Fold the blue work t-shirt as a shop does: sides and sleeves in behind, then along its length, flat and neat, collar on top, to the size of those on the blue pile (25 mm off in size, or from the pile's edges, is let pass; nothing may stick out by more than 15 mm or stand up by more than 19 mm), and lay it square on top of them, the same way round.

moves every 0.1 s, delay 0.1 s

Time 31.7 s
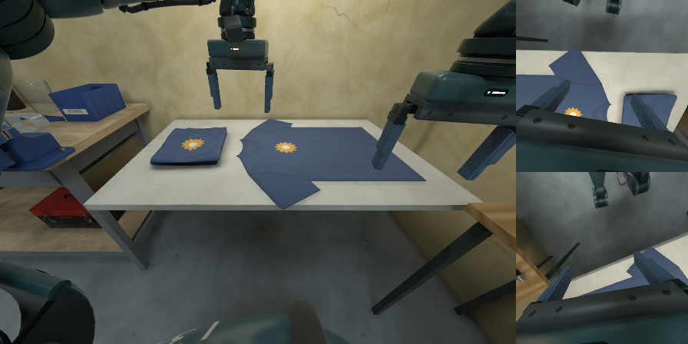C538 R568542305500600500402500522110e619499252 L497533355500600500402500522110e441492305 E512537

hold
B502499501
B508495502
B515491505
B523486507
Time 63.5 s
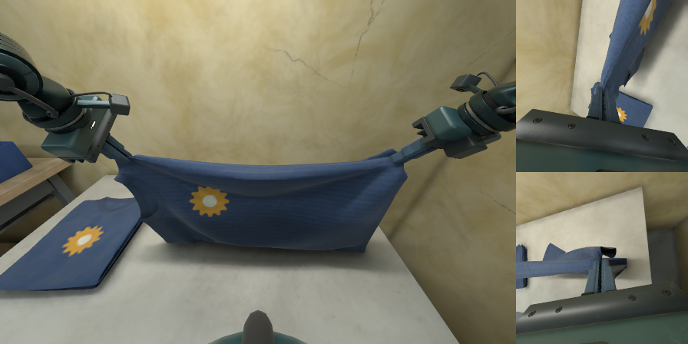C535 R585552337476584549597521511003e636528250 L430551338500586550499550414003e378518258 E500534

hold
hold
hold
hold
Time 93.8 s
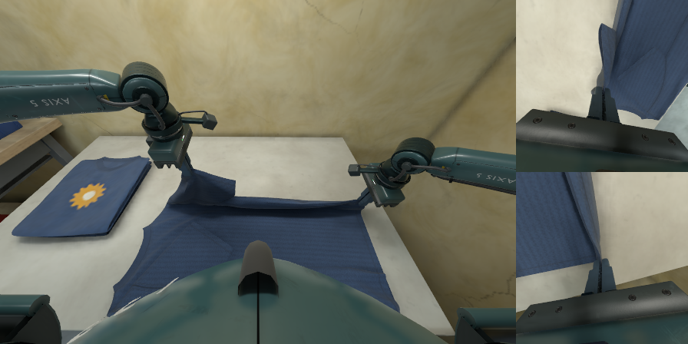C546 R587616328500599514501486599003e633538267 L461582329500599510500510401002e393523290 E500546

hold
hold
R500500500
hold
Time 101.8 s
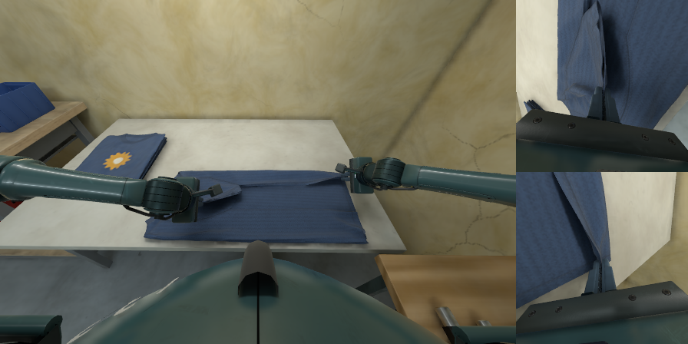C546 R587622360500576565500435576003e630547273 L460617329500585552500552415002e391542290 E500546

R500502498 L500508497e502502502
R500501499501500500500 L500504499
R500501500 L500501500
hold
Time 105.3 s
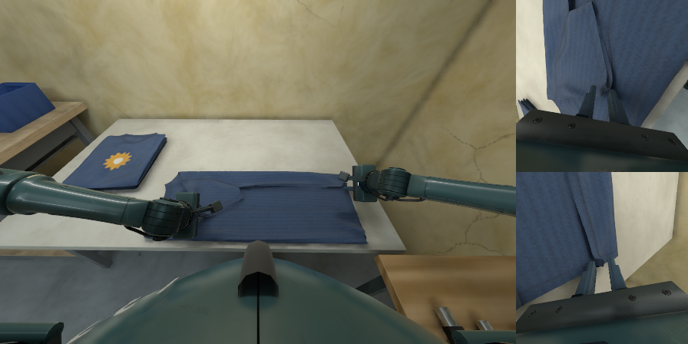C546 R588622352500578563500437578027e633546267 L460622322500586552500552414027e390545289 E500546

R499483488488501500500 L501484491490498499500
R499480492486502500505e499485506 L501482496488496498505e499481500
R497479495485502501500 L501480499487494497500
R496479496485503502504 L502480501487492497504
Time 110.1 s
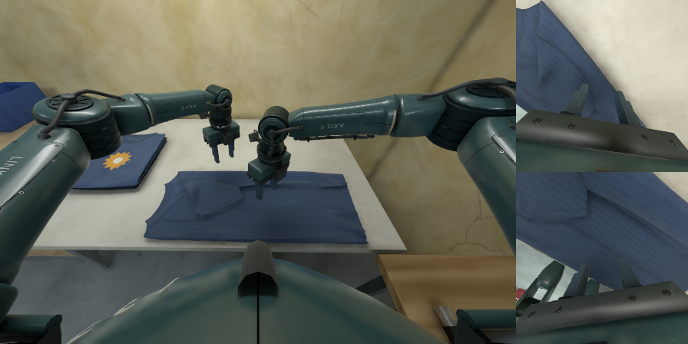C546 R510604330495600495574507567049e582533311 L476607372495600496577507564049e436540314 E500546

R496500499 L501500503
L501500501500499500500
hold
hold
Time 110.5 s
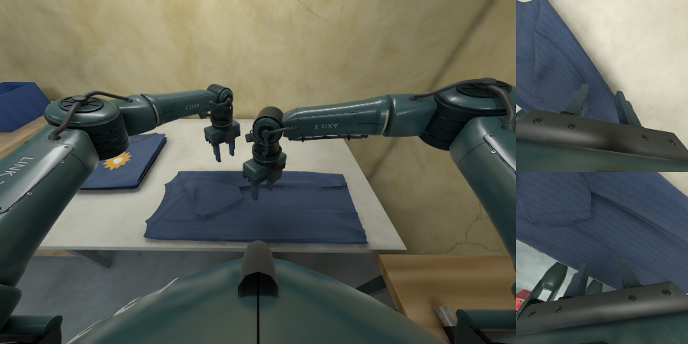C546 R509604330495600495574507566049e582533311 L476607373495600495575507566049e437540314 E500546

hold
B501500494
B502500483
B502500471
B503500459
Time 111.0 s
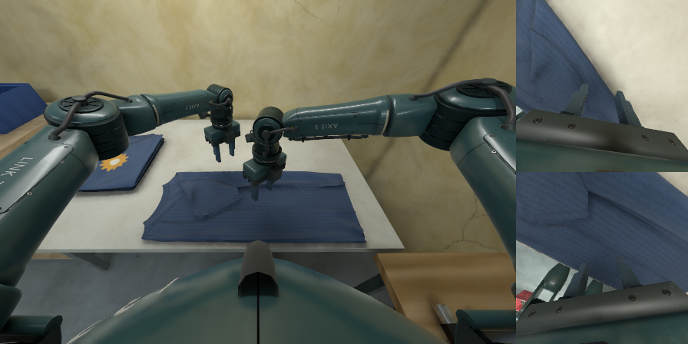C546 R509604330495600495574507566049e583533310 L476607373495600495575507566049e439540315 E500546

L500499500 B504500450
B505500442
B506500434
B506500429
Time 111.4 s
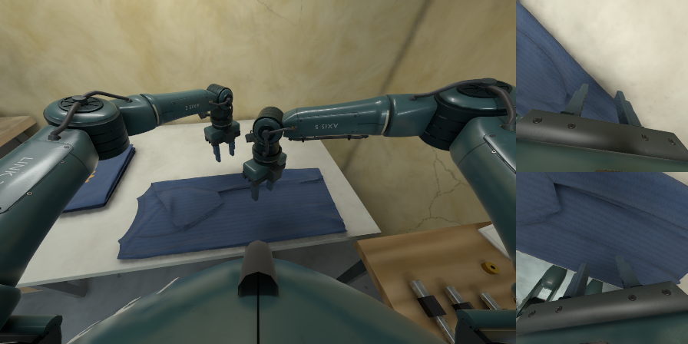C546 R509604330495600495574507566049e584533309 L476607373495600495575507566049e440540316 E500546

B507500426
B507500424
B506500425
B506500429
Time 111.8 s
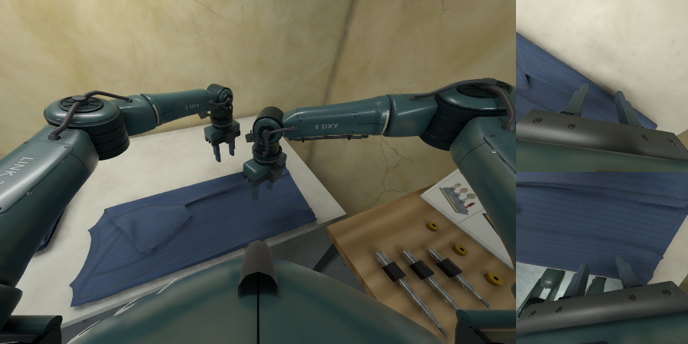C546 R509604330495600495574507566049e582533311 L476607373495600495575507566049e437540314 E500546

B506501433
B505501439
B504500447
B504500457
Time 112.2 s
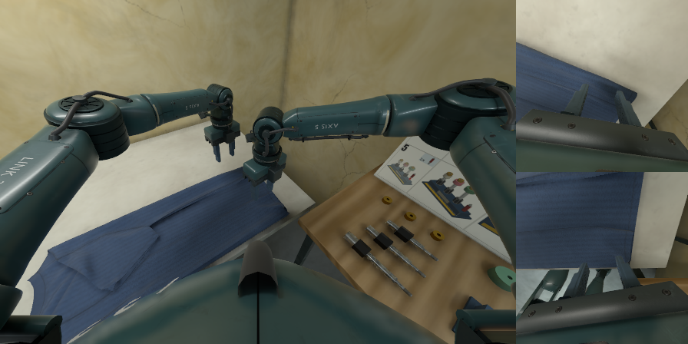C546 R509604330495600495574507566049e583533310 L476607373495600495575507566049e439540315 E500546

B503500467
B502500479
B501500490
hold
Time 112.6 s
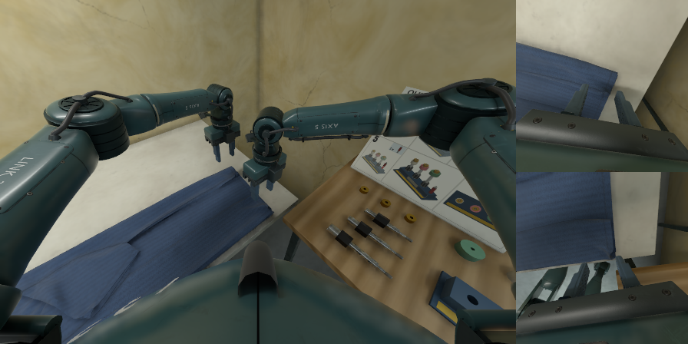C546 R509604330495600495574507566049e582533311 L476607373495600495575507566049e437540314 E500546

hold
hold
hold
R501503501 L501502501
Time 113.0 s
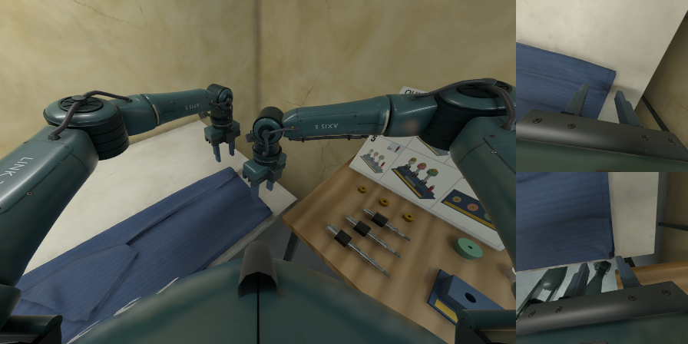C546 R509605330495600495574507566049e582533311 L476607373495600495575507566049e437540314 E500546

R501506501499501501500 L502504501499501501500
R502509502 L504507501
R502512503499501501500 L505509502499501501500
R502515503499502501500 L504512502499501501500
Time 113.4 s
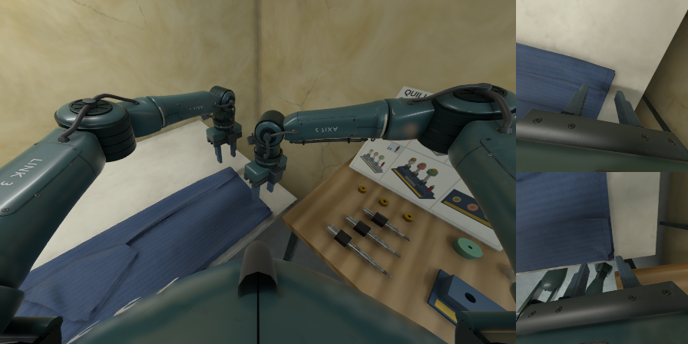C546 R510608330494600494575509565049e582536311 L478610374494600494575509565049e441542314 E500546

R503518502499502501500 L504514502499502501500
R502519501 L503516502
R501519501500501501500 L502517501499500501500
R500520501 L501517500
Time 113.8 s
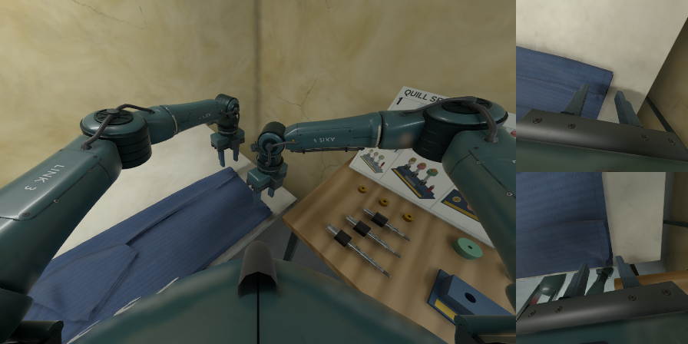C546 R511617331492599493576510564049e583541311 L479617375492599493576511564049e447547314 E500546

R500519501 L500517500500500500500
R500517500 L500515500
R499513500 L499513500
R499510500 L500510500
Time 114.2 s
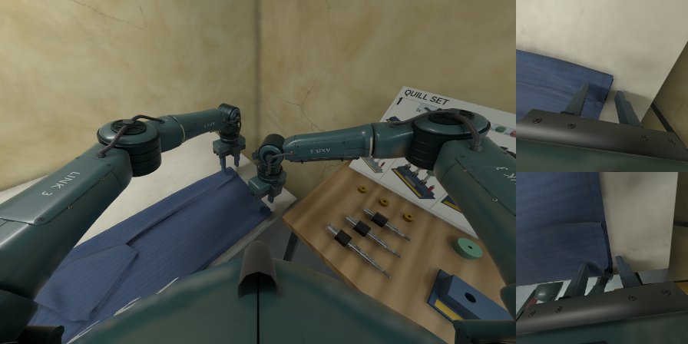C546 R511624331492599493577511563049e581545311 L479623375492599493576511564049e449551314 E500546

R500507500 L500507500
L500504500
hold
R500500500
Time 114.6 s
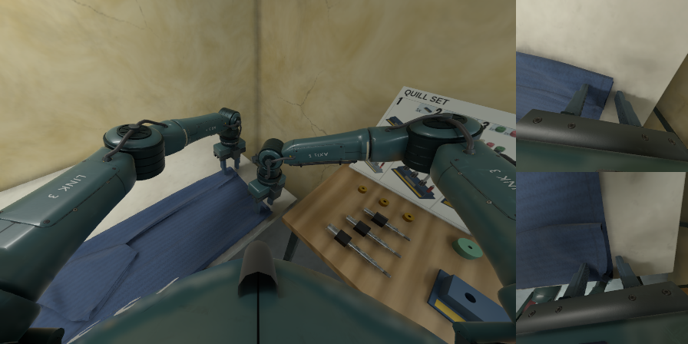C546 R511626331492599493576510564049e581546311 L479625375492599493576510564049e450552314 E500546

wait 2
R500505500 L500504500
R500508500 L500508500
R500506500 L500506500
hold
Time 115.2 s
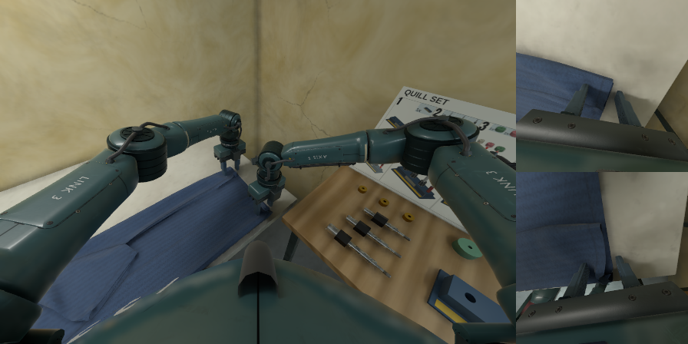C546 R511628331492599493576510564049e581547311 L479627375492599493576510564048e451553314 E500546

hold
hold
R500502500 L500503500
R500503500 L500504500
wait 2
R499503499499500500494 L499504499500500500494
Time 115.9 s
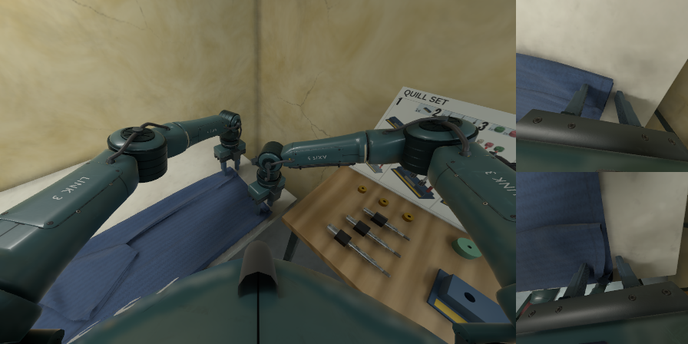C546 R511628332492599493576510564049e581547312 L479627375493599493576510564048e451553314 E500546

R499503499499500500488 L498504499499500501489
R498503498 L497504498
R497502496499500501493 L496503497499500501494
R496502496 L496504496
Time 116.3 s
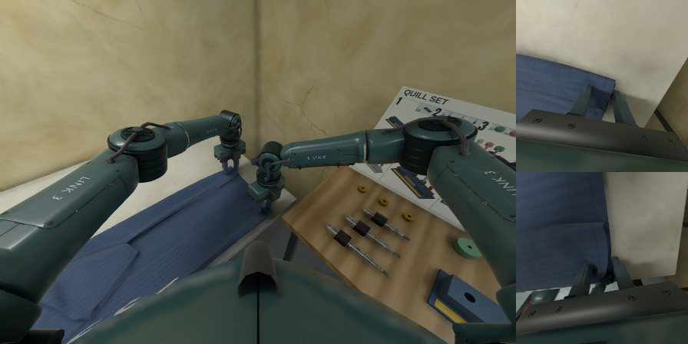C546 R510628331492599493577510563032e580547312 L479627375492599493576510564032e449553314 E500546

R497502498499500500494 L496503497499500501494
R498502498 L496503497
R499502498500500500495 L497503497499500500495
R498502498 L497503497
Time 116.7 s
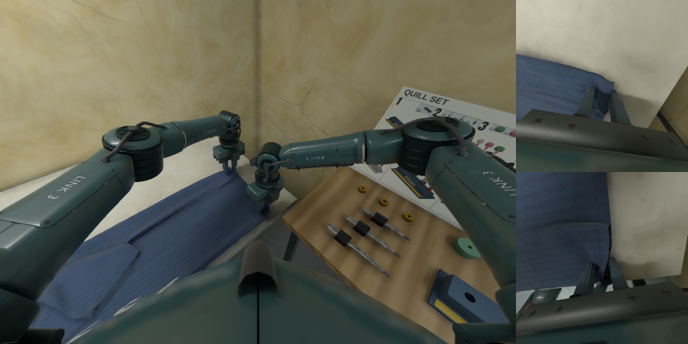C546 R509628330492599493576511563021e580548312 L478627374492599493577511563021e448553314 E500546

R499503499499500500494 L498503498500500500494
R499502498 L498503498
R499503498500500500494 L498503499500500500494
R499503498 L497503498
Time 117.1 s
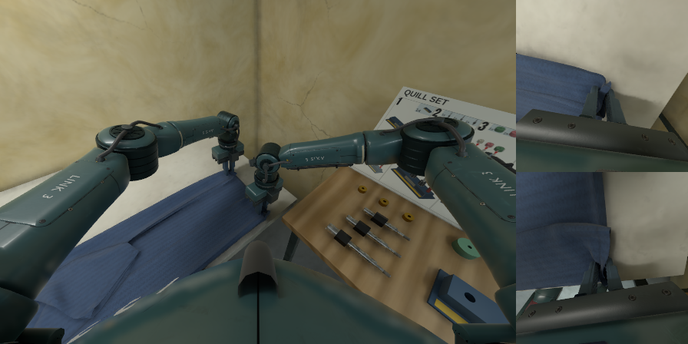C546 R508628329491599492576512564012e580548312 L477627373491599493577511563012e446552314 E500546

R499503498499500500496 L498504498499500500497
R499503498 L498503499
R499503498 L498504498
R498503497 L497504498
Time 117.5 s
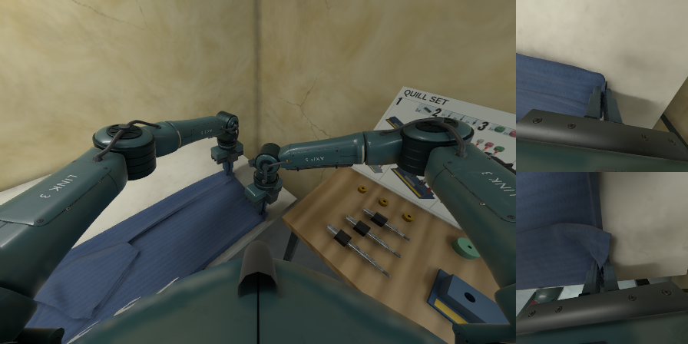C546 R508628329491599492576512563008e579548312 L477627372491599492577512563007e445552314 E500546

L497503498
R499503498
hold
hold
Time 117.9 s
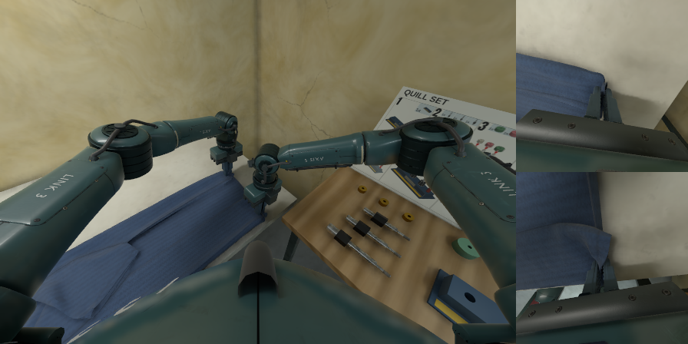C546 R507628328491599492576512563007e579548312 L476627372491599492577512563007e444552314 E500546

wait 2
R500500499 L498501499
R500497499 L498497499
R499492499 L498492499
R499488499 L498487499501499500495
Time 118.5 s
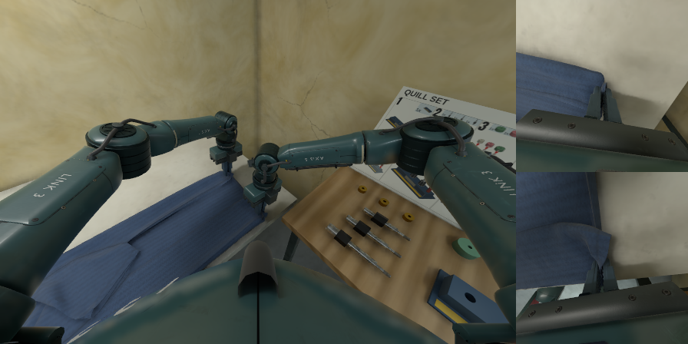C546 R507627328491599492576512563007e579547312 L476626371491599492577512563006e442550314 E500546

R499484499501500499500 L498483499
R498481499 L497481498
R497479498 L496480497500500499500
R498480498500500499500 L495479497
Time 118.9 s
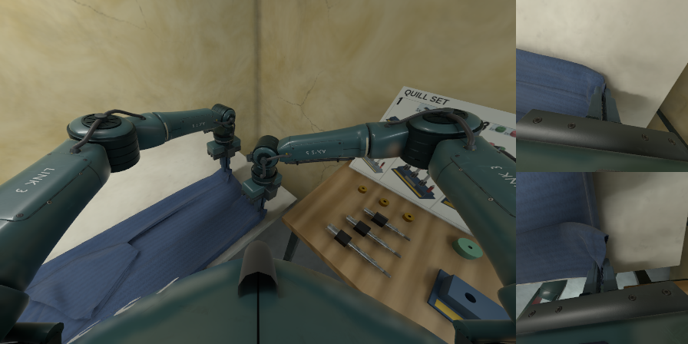C546 R506619328492599493576511564007e580542312 L474619370492599493576511564004e437545314 E500546

R497480497501500499500 L495480496501500499500
R496481496501500499500 L495481496
R496481496e497484500 L494481495501500499500
R495482496500500499500e496484500 L493481494
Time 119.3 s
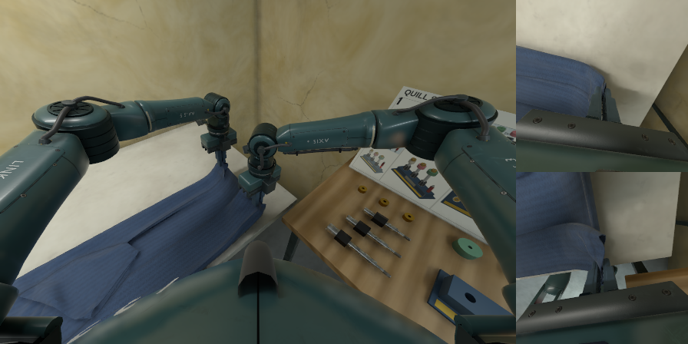C546 R505610326493600494577509564007e579536312 L472610369493600494576509564004e430539313 E500546

R494482495501500499500e496488500 L493482494501500499500
R493482494501500499500e496489500 L493482494
R493483493501500498500e494490500 L492483494501500499500
R492483493 L492483493
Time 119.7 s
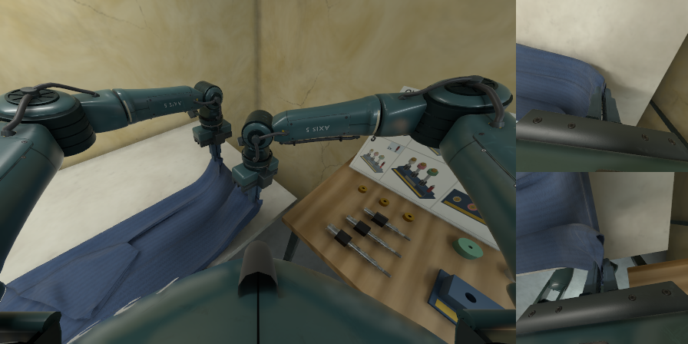C546 R502602324494600495577507564007e576531312 L469601366494600496576507564004e423534311 E500546

R492483492501500499500 L491483492501500498500
R492484492501500499500 L491484492
R493487492 L492486493
R493489494501500499500 L493489495501500499500
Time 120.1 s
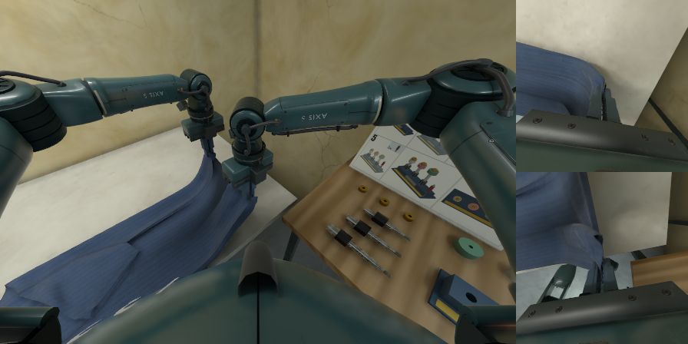C546 R498594321496600497577505564007e573527312 L465594362496600497577505564004e416530308 E500546

R495492496501500499500 L495492496
R497495497 L496495497
R499497499 L498497499
hold
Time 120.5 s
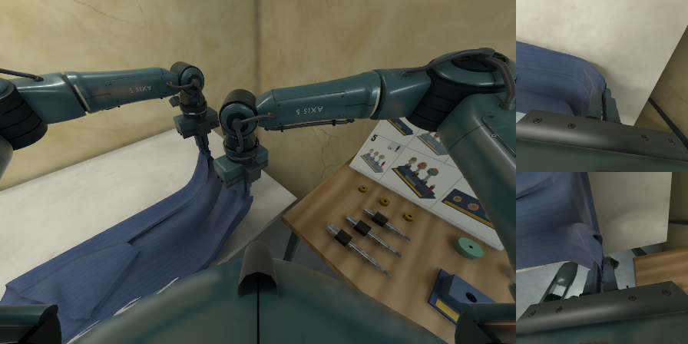C546 R496591319497600498577504564007e571525312 L463590361497600498577504564004e414529306 E500546

hold
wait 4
B499501500
B496505500
B491511500
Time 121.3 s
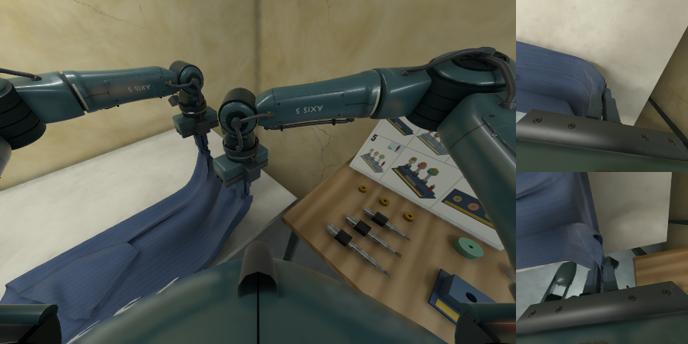C546 R496591319497600497577504564007e571525311 L463590361497600498577504564004e413529306 E500546

L499500499 B486517500
B482521501
R499500499 B478526501
B475529500
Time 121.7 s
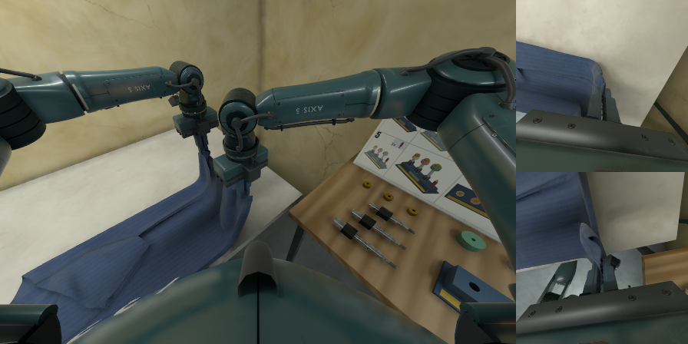C546 R496591319497600497577504564007e571525312 L463590361497600498577504564004e413529306 E500546

B473532500
B471534500
B471535500
B471535501
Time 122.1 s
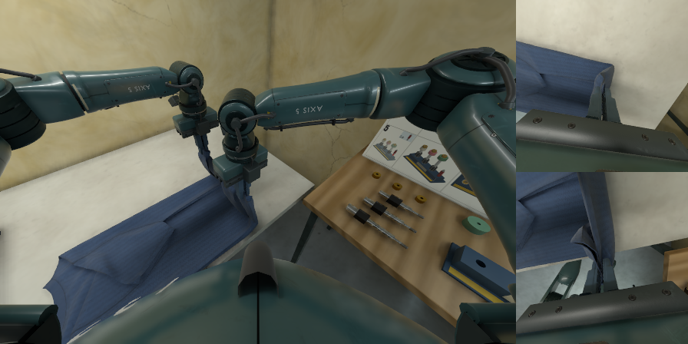C546 R496591319497600497577504564007e569525310 L463590361497600498577504564004e412529304 E500546

B472534501
B473532500
B475529500
B478525500
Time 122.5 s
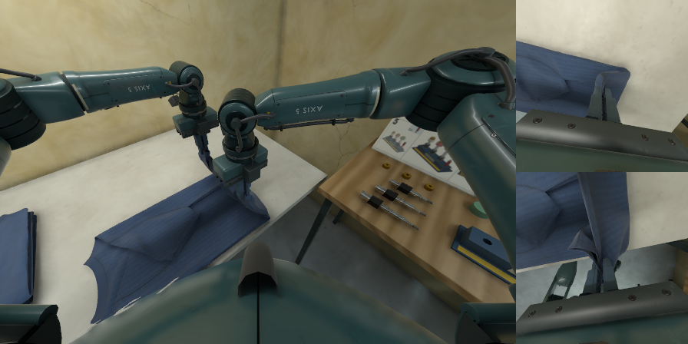C546 R496591319497600497577504564007e571525312 L463590361497600498577504564004e414529306 E500546

B482521500
B486517500
B490512500
B495506500
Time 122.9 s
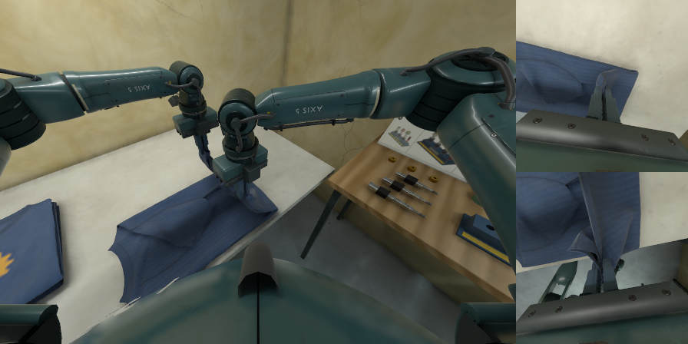C546 R496591319497600498577504564007e571525312 L463590361497600498577504564004e413529306 E500546

hold
hold
hold
hold
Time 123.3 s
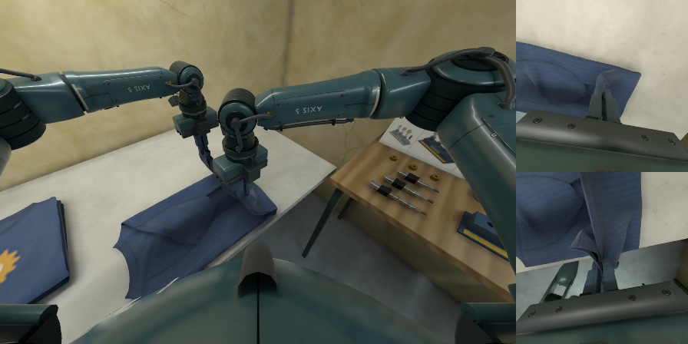C546 R496591319497600497577504564007e571525312 L463590361497600498577504564004e414529306 E500546

hold
hold
hold
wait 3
B497504500
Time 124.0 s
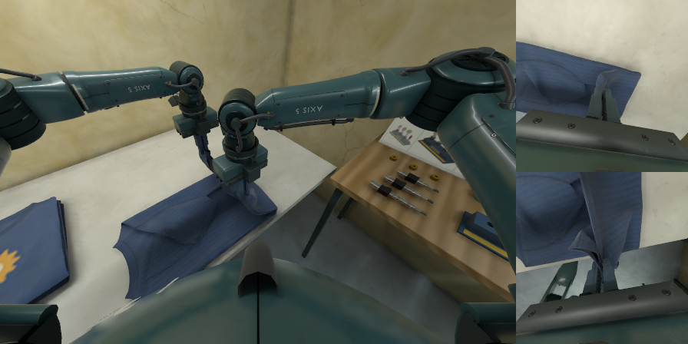C546 R496591319497600497577504564007e571525312 L463590361497600498577504564004e414529306 E500546

B490511500
B483519500
B478526500
B476529500
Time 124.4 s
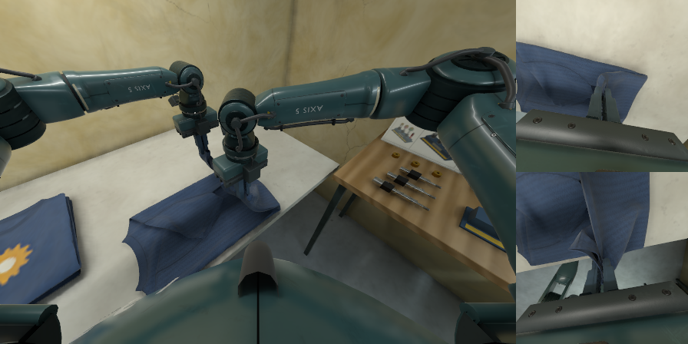C546 R496591319497600497577504564007e571525312 L463590361497600498577504564004e413529306 E500546

B474531501
B474530501
B477527500
B482521500
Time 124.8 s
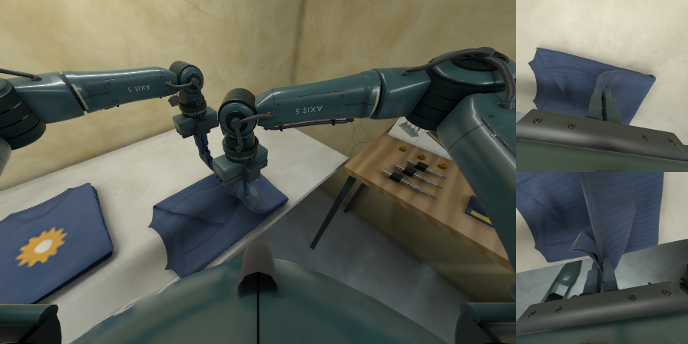C546 R496591319497600498577504564007e571525312 L463590361497600498577503564004e414529306 E500546

B488514500
B494507500
hold
hold
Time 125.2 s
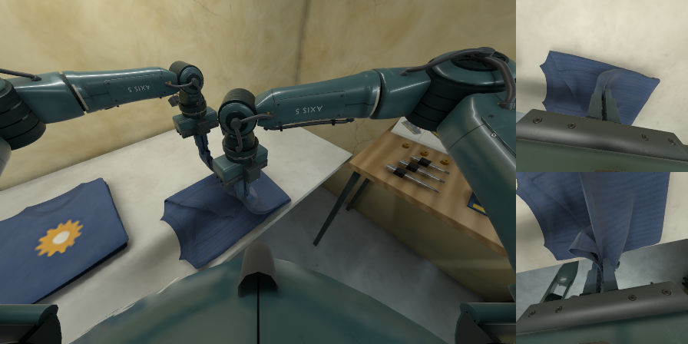C546 R496591319497600497577504564007e571525312 L463590361497600498577504564004e413529306 E500546

hold
hold
hold
hold
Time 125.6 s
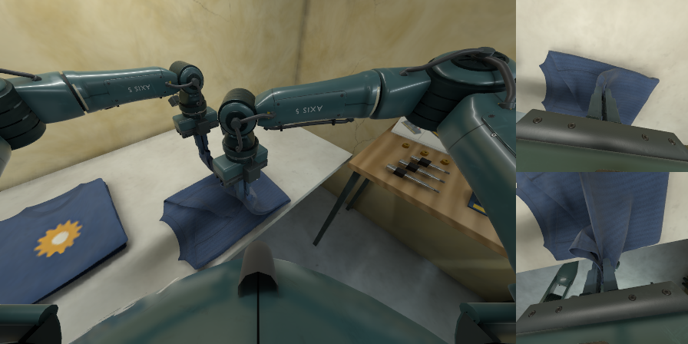C546 R496591319497600497577504564007e571525312 L463590361497600498577504564004e414529306 E500546

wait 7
R501500501 L501500501
R502500502 L502500502 B499501500
R503500503 L503500502 B497503500
R504500503 L504500503 B496505500
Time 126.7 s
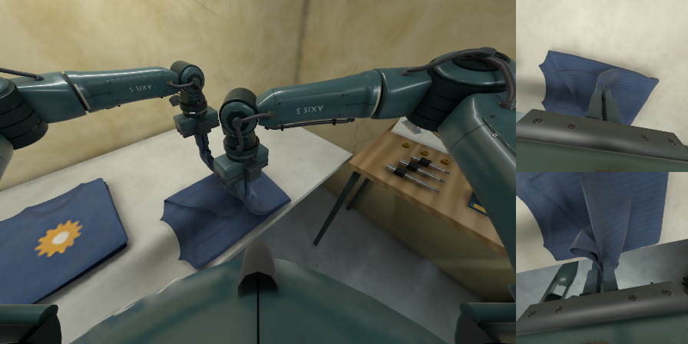C546 R497591320497600497577504564007e572525312 L463590361497600498577504564004e414529306 E500546

R505500504 L506500505 B495506500
R507500506 L507500507 B494507500
R509500507 L508500507 B493508500
R509499507 L509500507 B493509500
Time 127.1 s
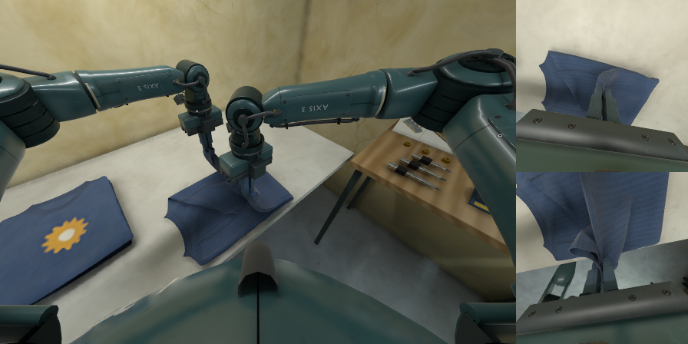C546 R500591322497600497577504564007e575525311 L467590364497600498577504564004e419530308 E500546

R510500508 L510500508 B492510500
R511500510 L511500510 B491511500
R511500510 L512500510 B490511500
R511500509 L512500510 B490512500
